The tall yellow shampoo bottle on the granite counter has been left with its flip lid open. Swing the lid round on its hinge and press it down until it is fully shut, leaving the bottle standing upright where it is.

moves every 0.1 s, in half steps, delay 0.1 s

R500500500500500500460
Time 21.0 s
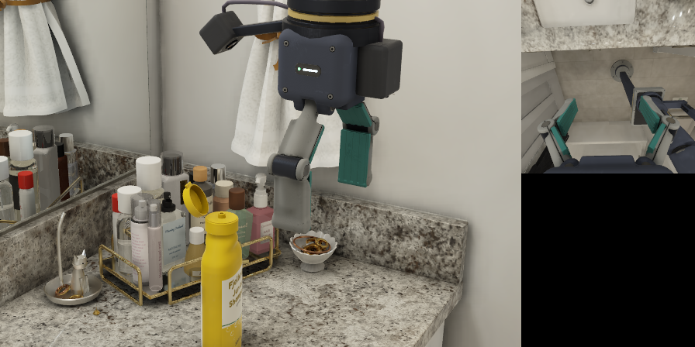C520 R514560401500600500549500587096e585513421

R493502515500498500460
R486504537500498500460
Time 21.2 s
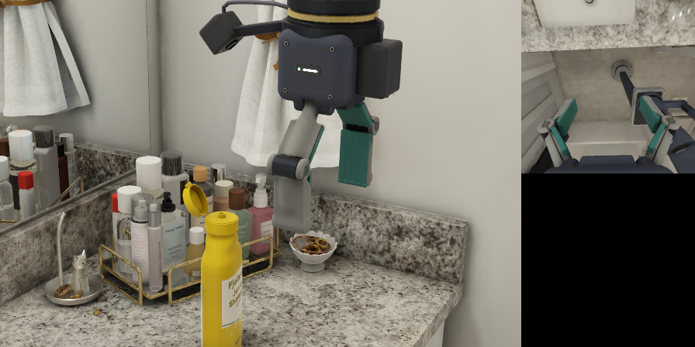C520 R514560401500600500549500587096e585513421

R475508563500496500500
R467510584500494500500
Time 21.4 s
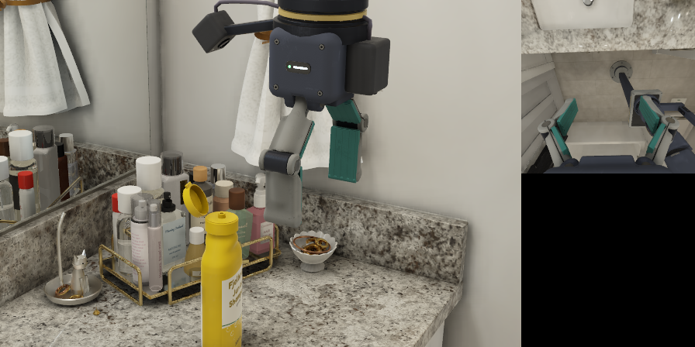C520 R511561406500600500548500588094e584513421

R463512595502494501460
R462514599501494503460
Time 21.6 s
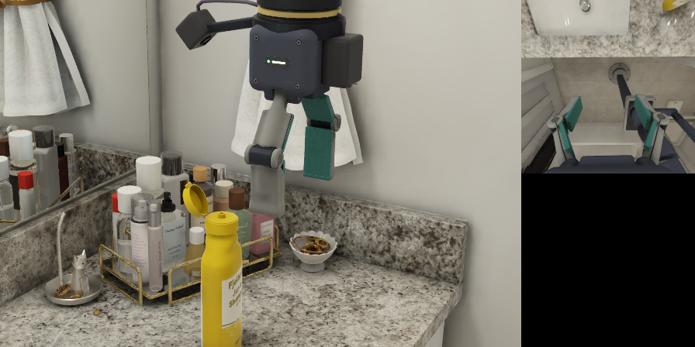C520 R507562416500600500546500589079e582513421

R462516599501494503460
R462516599502494501460
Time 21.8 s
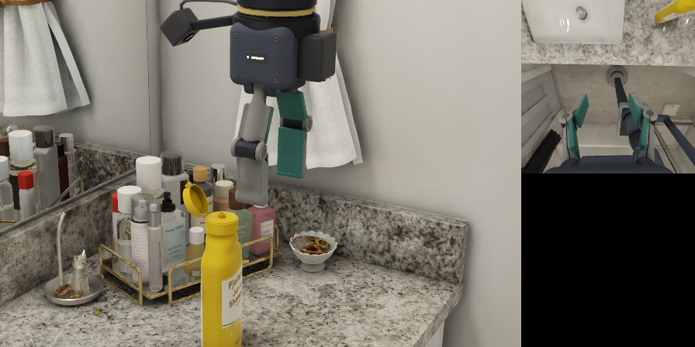C520 R502564430499600500543501590056e577513421

R462518599502494501460
R462520599501494503460
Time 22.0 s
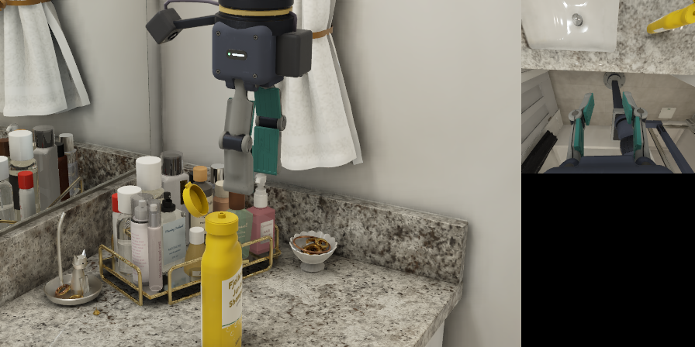C520 R499565438500600500542500591043e574514422

R462520599501494503462
R462522599502494501500
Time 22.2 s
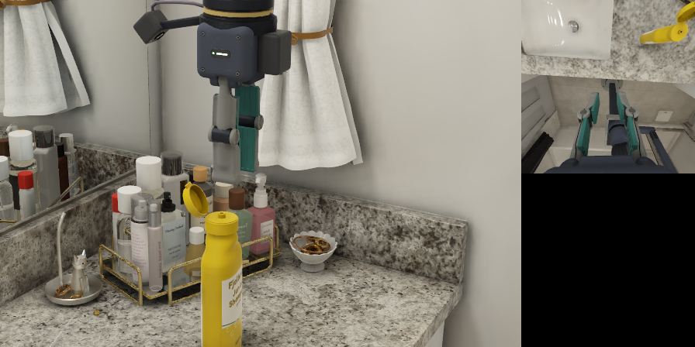C520 R495567449499600500540501592025e567515423

R460524596502492501500
R460526596502492501500
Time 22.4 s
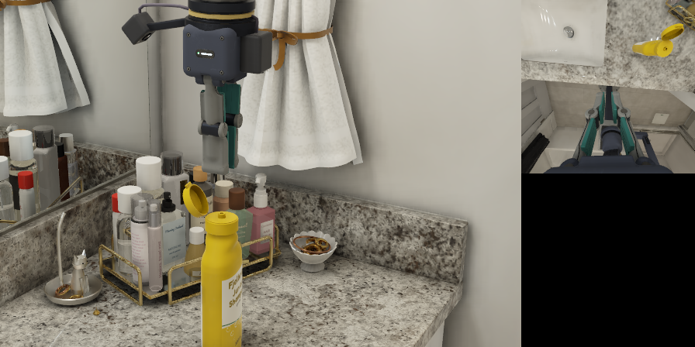C520 R491570460499600500537500593007e560517426

R461528595501494503500
R463532595501494503500
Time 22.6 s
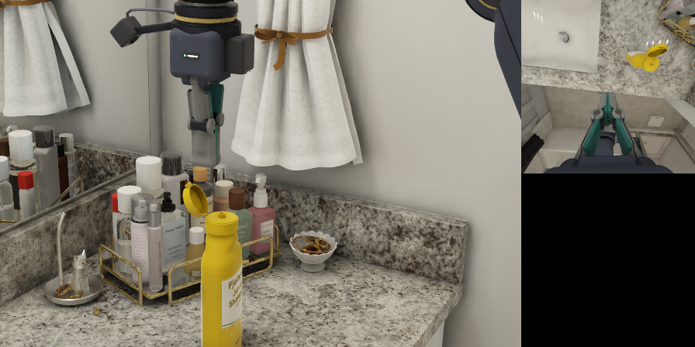C520 R487573470499600500534500594000e552520430

R463534595501494503500
R462536593502494501500
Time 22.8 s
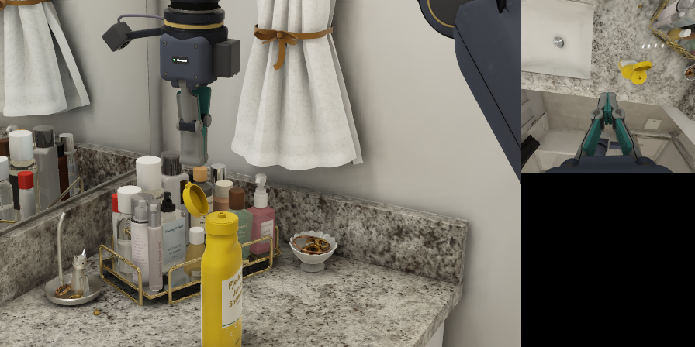C520 R483576481499600500532501595000e545524435

R464538585502494501500
R468536572501494503500
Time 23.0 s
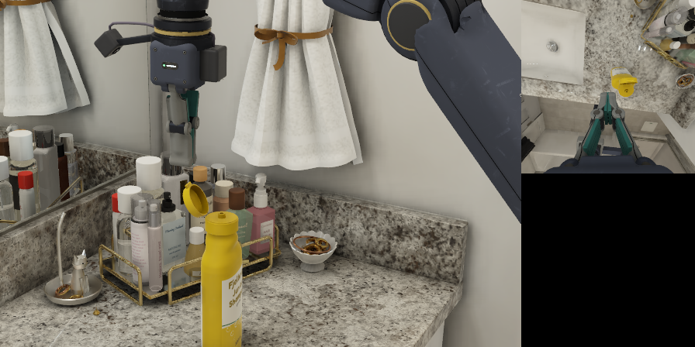C520 R479580491499600500530500595000e539531442

R478528554
R484520537501498503500
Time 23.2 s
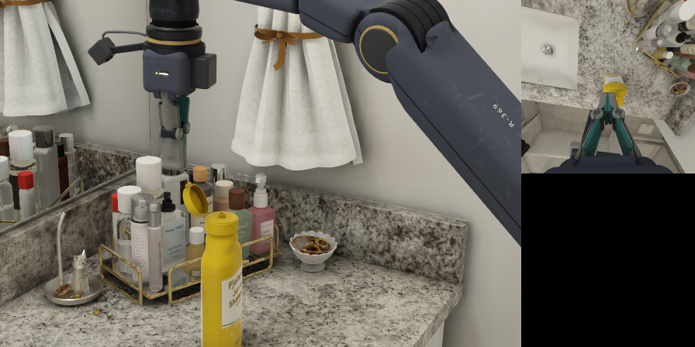C520 R475584499498600500528500596000e533539451

R489512522
hold
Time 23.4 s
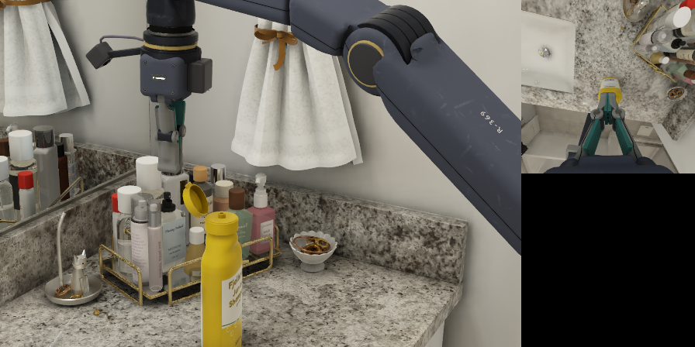C520 R474586502497600500527500596000e532541453

hold
R500504500
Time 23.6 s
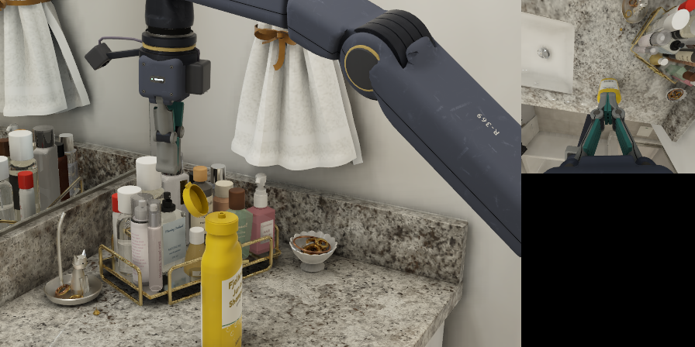C520 R474586502497600501527500596000e531542454

R496520501
R491536501
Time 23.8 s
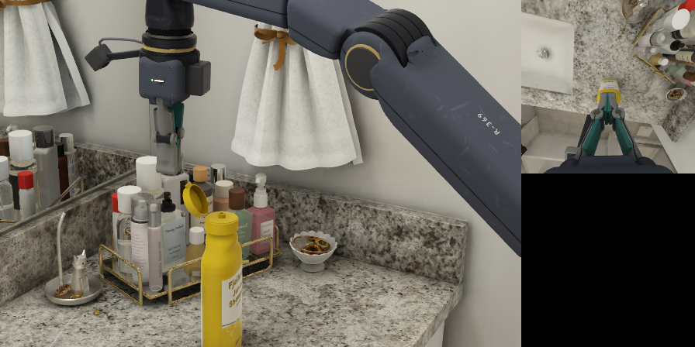C520 R474587502497600501528500596000e531542454

R493548502
R498548499
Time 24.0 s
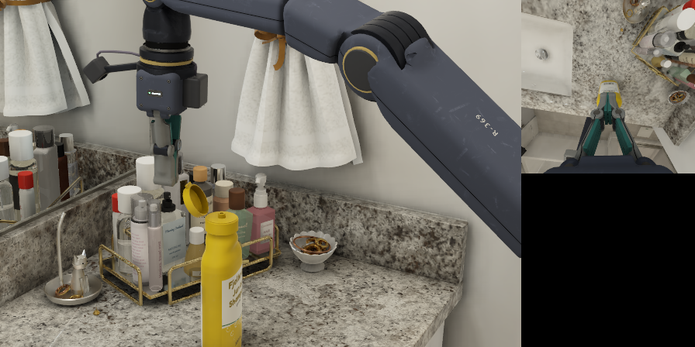C520 R473592502497600501528500596000e531543454

R503534497
R510514495
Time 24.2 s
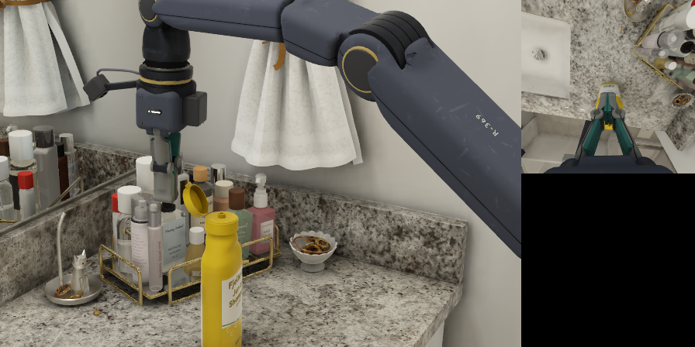C520 R473597502497600501528500596000e531542453

R520490496
R527472494
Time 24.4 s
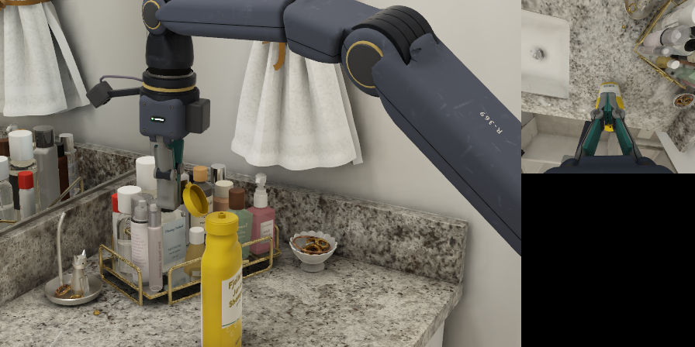C520 R474597502497600501527500596000e531541452

R532468491
R535472490
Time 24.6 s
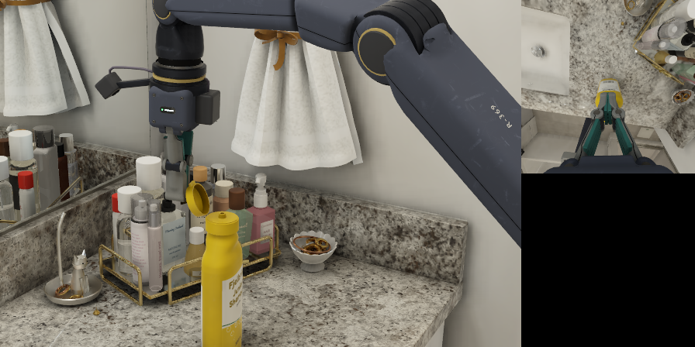C520 R479593501497600501527500596000e535536450

R535486490499500497500
R535500490
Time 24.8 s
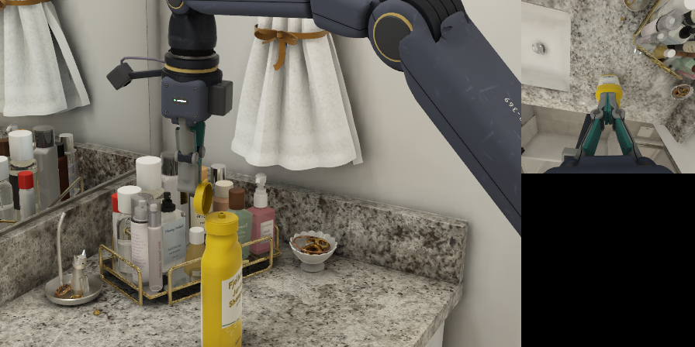C520 R482591500497600501527500596000e538533448

R532510491499500496500
R528516492
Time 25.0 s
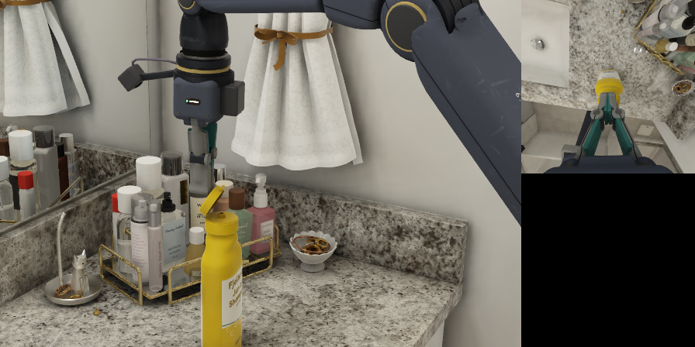C520 R486592499499600500527500596000e540531446

R521518492499500497500e504490487
R516516495
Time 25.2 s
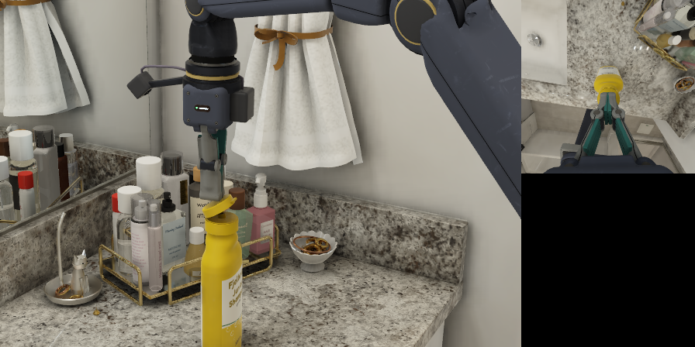C520 R488594498499600500528500596000e541530446

R509518497
R504522499
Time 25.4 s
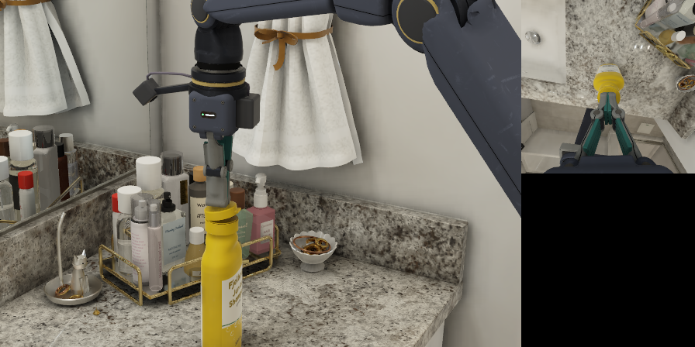C520 R490596498500600500527500596000e541529444

R500524500
R500530500
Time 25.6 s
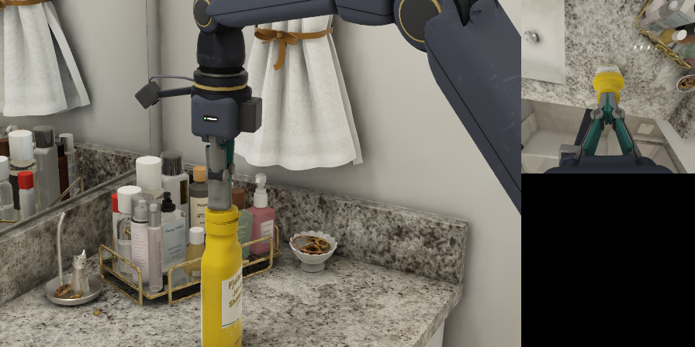C520 R490596498499600500527500596000e542529444

R500532500
hold
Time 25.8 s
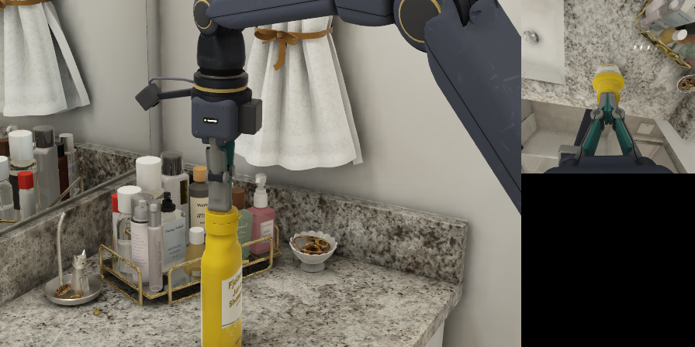C520 R490597498499600500527500596000e542529444

R498528499
hold
R498524499
R498508499
R498488499499500497540
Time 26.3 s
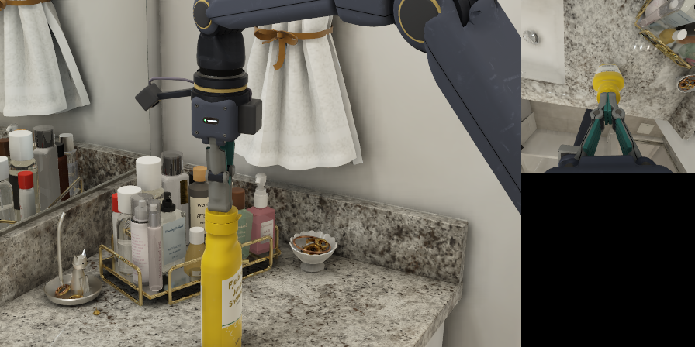C520 R490597498499600500527500596000e542529444

R503464499500500500540
R507442498500500500540
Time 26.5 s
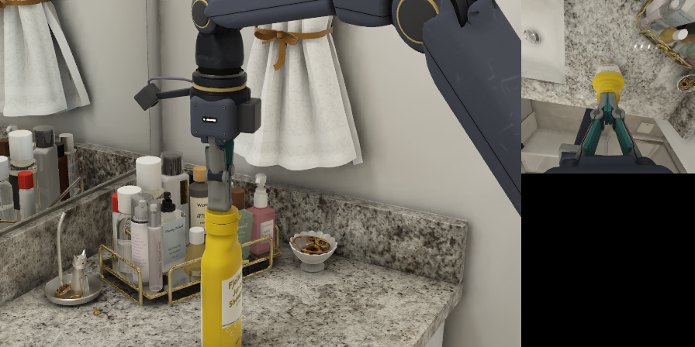C520 R490596498500600500527500596000e541529445

R518430495500500500540
R532428491500500500540
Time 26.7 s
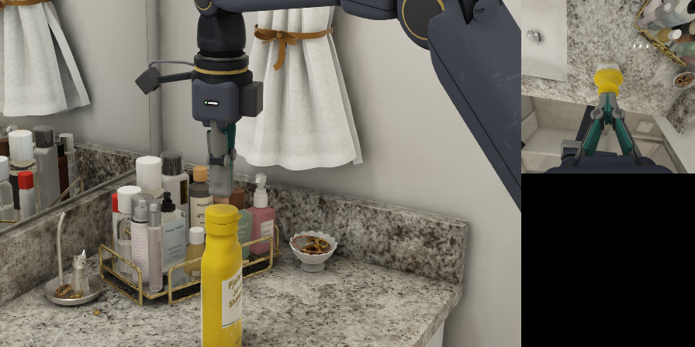C520 R491590497500600500527500596000e543528444

R542436488500500500540
R544450487500500500540
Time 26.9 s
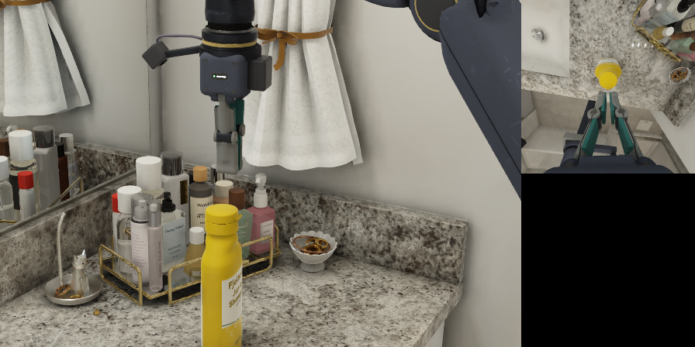C520 R494582496500600500527500596009e546526443

R539466490500500500540
R530478491500500500540
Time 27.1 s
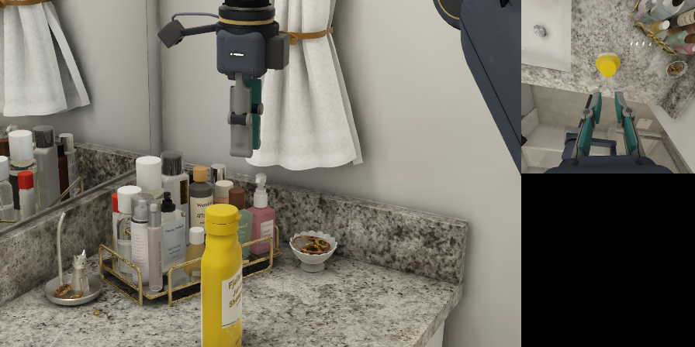C520 R499576495500600500527500596027e550523441

R518490495500500500540
R506498500499500497540
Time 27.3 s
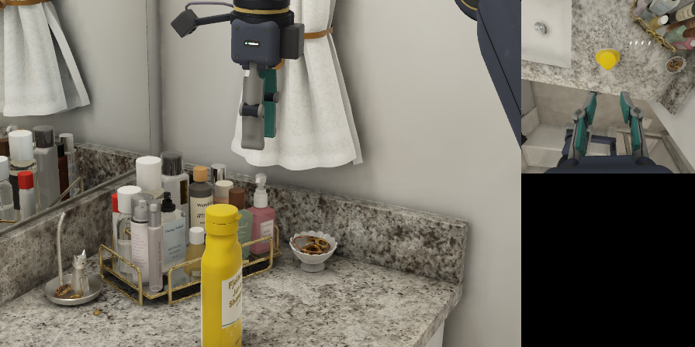C520 R502573494500600500527500596044e553521439

R500500500499500497540
R498500499500500500534
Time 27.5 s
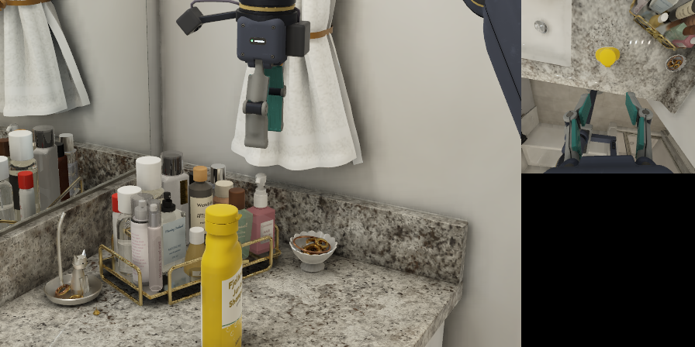C520 R503573494500600500527500596062e554521439

hold
R500500500
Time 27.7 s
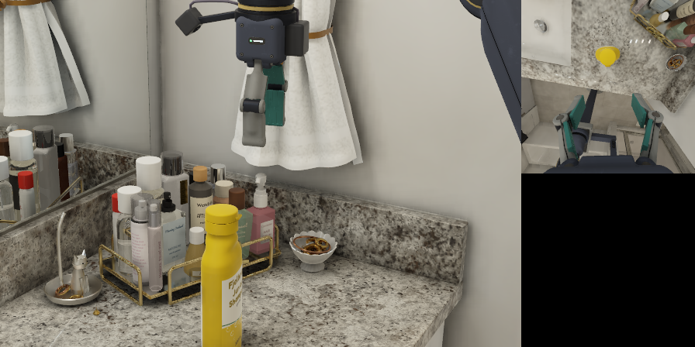C520 R503573494500600500527500596080e554521439

hold
hold
